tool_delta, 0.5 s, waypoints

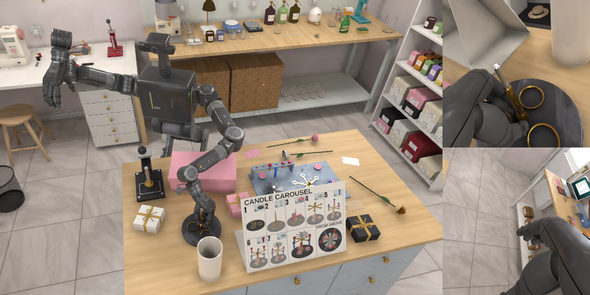R -610 732 1099, 0 100 0, -21 0 -98, 96, tips 15 -12 123, 21 106 124, 4 106 125, -13 107 122, -28 104 102. L -54 1148 794, -14 93 -34, -92 0 39, 4, tips 15 -32 124, 16 -58 125, 7 -44 69, -9 -40 61, -21 -39 55. Base. Camera 1186, 1 67 74, 100 -2 0

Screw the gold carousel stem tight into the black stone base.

R500500500 L503497499476501558496t500496499i500505498m500500498r499499498l500499498 B500500500
